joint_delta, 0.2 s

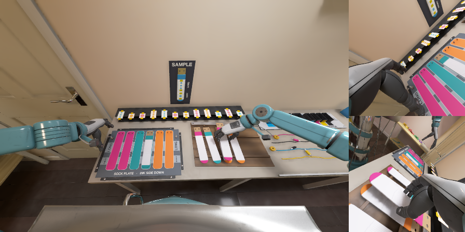R joints 53 57 -73 87 107 -57 -75, 417 -266 72, 0 0 -100, 3 100 0, 40, tips 15 20 125, 21 74 126, 4 74 125. L joints 96 79 -122 134 30 -55 78, 380 311 163, 0 0 -100, -100 0 0, 96, tips 15 12 123, 21 -106 124, 4 -106 125. Torso joints 426. Base. Head 0 50. Camera 111 0 629, 64 0 -77, 0 -100 0

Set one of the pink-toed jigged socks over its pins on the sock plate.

R511448483540432527602485t501509498i500495499m500497499 L500500500500500500500500 B500500500 E500500
